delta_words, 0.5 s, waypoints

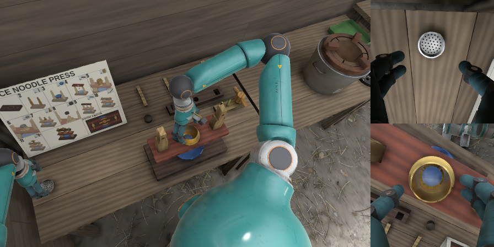R 83 819 382, 18 97 -13, -57 0 -82, 83, tips 0 -51 145, 12 47 147, -12 51 147. L -445 932 210, 1 100 0, -40 0 92, 79, tips 0 48 146, 12 -47 147, -12 -47 147. Base. Camera 1020, 8 89 45, 100 -9 0

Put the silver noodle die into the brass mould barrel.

R left 1 up 17 away 98 tipaway 7 cw 5 tipleft 7 close 2t500501500i500501500m500497500 L left 9 down 18 near 5 ccw 1 open 1t500500500i500500500 B500500500
